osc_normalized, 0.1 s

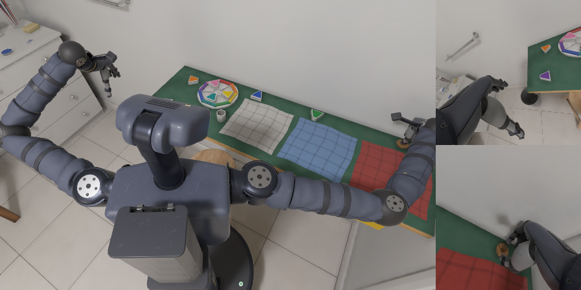R 326 -829 890, 10 -7 -99, 78 -61 12, 16, tips 15 25 124, 15 69 125, 6 43 74, -10 40 66, -21 39 59. L 500 286 1063, 0 0 -100, -100 0 0, 96, tips 15 12 123, 21 -106 124, 4 -106 125, -13 -107 122, -28 -104 102. Base. Camera -246 -140 1643, 60 3 -80, -1 -100 -5

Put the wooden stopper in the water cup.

[0.010, -0.030, -0.023, -0.001, 0.006, -0.013, 0.62, 0.000, 0.000, 0.000, 0.000, 0.000, 0.000, 0.000, 0.000, 0.000, 0.000, 0.000, 0.000, 0.000, 0.000, 0.000, 0.000, 0.000, 0.000, 0.000, 0.000, 0.000, -1.00, 0.000, 0.000, 0.000, 0.000, 0.000, 0.000, 0.000, 0.000, 0.000, 0.000, 0.000, 0.000, 0.000, 0.000, 0.000, 0.000, 0.000, 0.000]
